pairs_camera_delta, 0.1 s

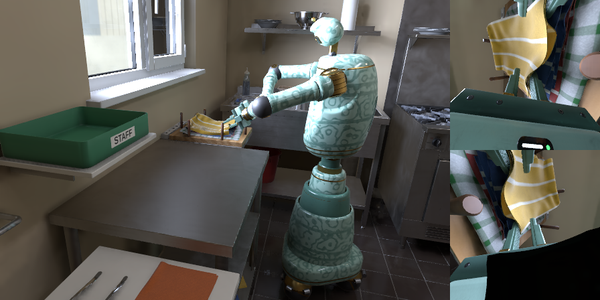R 46 -174 1821, -86 46 22, -51 -83 -25, 22. L 10 -134 1731, -79 37 50, 47 88 8, 22. Base. Camera 1413, 3 -94 -34

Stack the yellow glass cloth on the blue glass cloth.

R: position x=+4 y=+0 z=-1 rotation rx=+0.0 ry=+0.0 rz=-0.1 | L: position x=+3 y=+0 z=-1
